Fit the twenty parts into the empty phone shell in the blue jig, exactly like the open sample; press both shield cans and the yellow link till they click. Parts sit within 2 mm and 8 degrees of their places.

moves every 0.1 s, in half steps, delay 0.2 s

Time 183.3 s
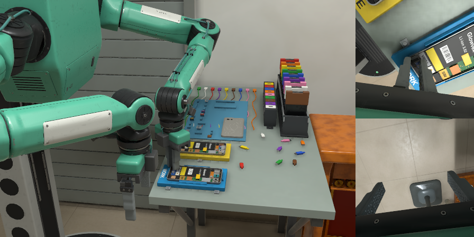C525 R477629432501600500519500598110e404560375 L494657516500600501564501423015e520577600

hold
L500500502
hold
hold
hold
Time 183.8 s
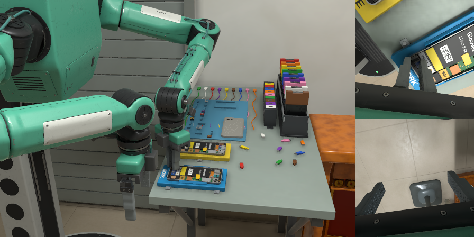C525 R477629432501600500519500598110e404560375 L494657515500600501564501423015e520577600

L498498502500500500510
L498498502500500500504
hold
hold
hold
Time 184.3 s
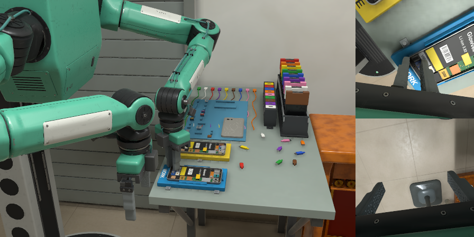C525 R477629432501600500519500598110e404560375 L494657515500600501564501423019e520577600

hold
L498492502
L498480502
L498478502e506482500
hold
L498496502
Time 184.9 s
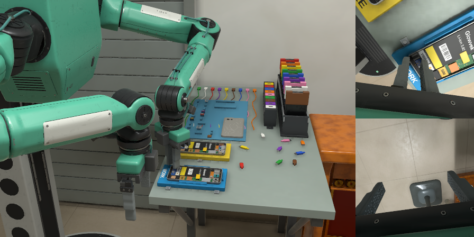C525 R477629432501600500519500598110e404560375 L494655515500600501564501423019e521576600

hold
hold
L504488522500488500496
L512478548500474500500
L521476580500454500500
